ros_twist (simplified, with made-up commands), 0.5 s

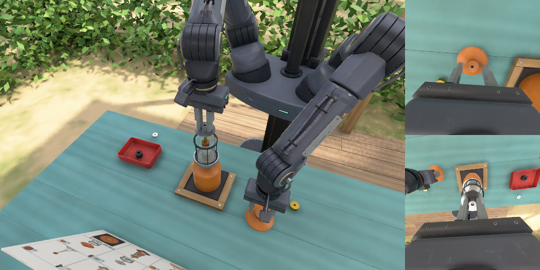R 533 -45 280, 0 0 -100, 21 -98 0, 17. L 544 162 41, 0 0 -100, 21 -98 0, 46. Base. Camera 894 230 710, -55 -43 -72, -59 81 -4

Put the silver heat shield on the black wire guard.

right_twist: {linear: {x: -0.001, y: 0.000, z: -0.070}, angular: {x: 0.00, y: 0.00, z: 0.00}}
right_gripper: {position: 0.013}
left_twist: {linear: {x: 0.000, y: -0.001, z: -0.019}, angular: {x: 0.00, y: 0.00, z: 0.00}}
left_gripper: {position: 0.046}
cmd_vel: {linear: {x: 0.000, y: 0.000}, angular: {z: 0.000}}
